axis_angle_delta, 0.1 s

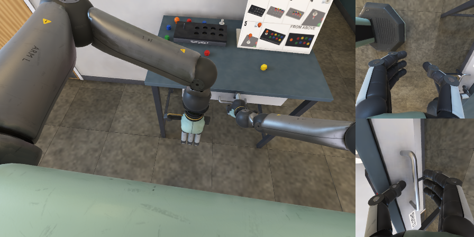R 686 -218 733, 79 1 -61, -61 0 -79, 38, tips 0 -28 144, 23 27 147, 0 27 147, -23 27 146. L 400 -4 881, 0 0 -100, 100 -1 0, 35, tips 0 27 145, 23 -25 147, 0 -25 147, -23 -25 147. Base. Head 8 60. Camera 121 8 1477, 49 7 -87, 14 -99 0

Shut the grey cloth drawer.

right position: 0.5 -0.1 0.2; rotation: 0.30 -0.61 -0.73 0.3; gripper: 5.5; thumb: 0.0 -1.7 0.3; index: 0.0 0.1 0.0; middle: 0.0 0.0 0.0; ring: 0.0 0.0 0.0
left position: 0.0 0.0 0.0; gripper: 3.5; thumb: 0.0 0.0 0.0; index: 0.0 0.0 0.0; middle: 0.0 -0.1 0.0; ring: 0.0 0.0 0.0
head: -0.1 -0.1
